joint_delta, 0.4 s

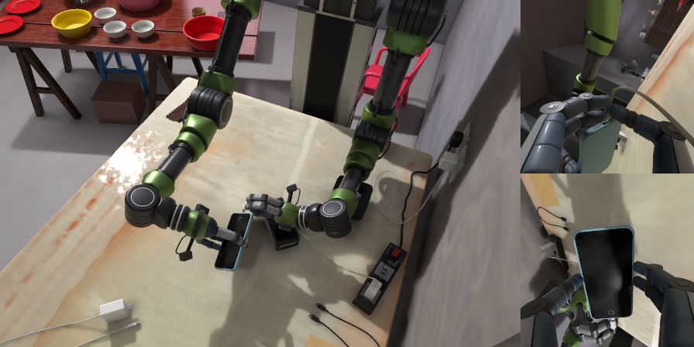R joints -3 44 52 76 -101 108, 651 -10 914, -28 53 -80, 0 -83 -55, 68, tips 0 -42 145, 12 43 146, -12 43 147. L joints -2 4 94 65 -87 -62, 538 -22 930, 27 -93 25, -20 -31 -93, 0, tips 0 10 129, 12 -3 131, -12 -10 131. Torso joints 558. Base. Camera 1028 233 1752, -57 -25 -78, -41 91 1

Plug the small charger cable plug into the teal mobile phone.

R500501500500500501485t500517498i500486499m500484498 L501506491494514492501t500496498i500504497m500504498 B500500500
